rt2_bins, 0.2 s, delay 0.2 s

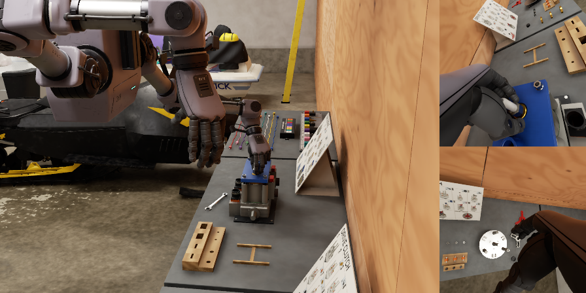R 376 -456 1452, -40 23 -89, 71 -54 -46, 96, tips 15 -12 123, 26 105 124, 5 106 125, -16 106 122, -40 102 103. L 401 527 995, -1 1 -100, -44 90 2, 27, tips 15 -26 124, 22 -68 126, 5 -68 126, -11 -40 64, -27 -38 58. Base. Camera 574 -1331 1753, -16 93 -33, 99 16 -2

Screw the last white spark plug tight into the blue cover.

0 128 128 128 128 128 128 0 128 128 128 128 128 128 128 128 128 128 128 128 128 128 128 128 127 128 127 129 196 184 128 128 128 128 128 128 128 128 128 128 128 128 128 128 128 128 128 128
